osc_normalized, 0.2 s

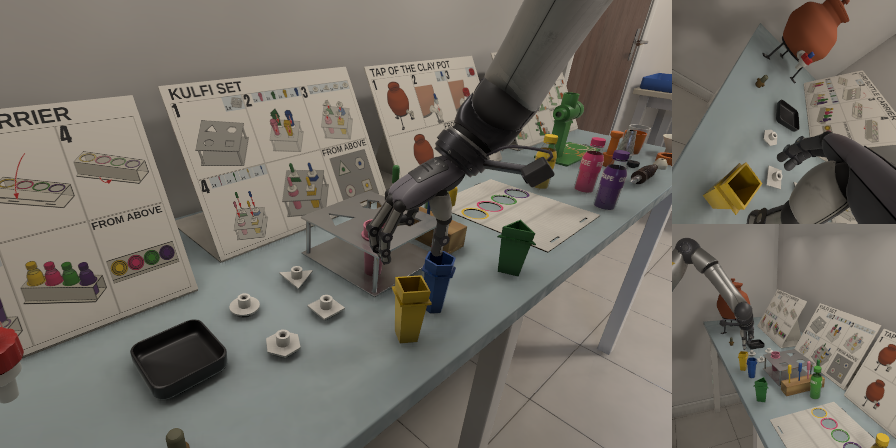R 320 -440 127, 0 0 -100, 96 28 0, 55, tips 13 5 105, 20 73 105, 5 73 105, -8 34 55. Base. Camera 389 27 399, 5 -89 -46, -100 -6 2

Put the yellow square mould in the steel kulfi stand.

[-0.006, 0.014, -0.036, 0.000, 0.000, 0.000, -0.36, 0.000, 0.000, 0.000, 0.000, 0.000, 0.000, 0.000, 0.000, 0.000, 0.000, 0.000, 0.000, 0.000, 0.000, 0.000]
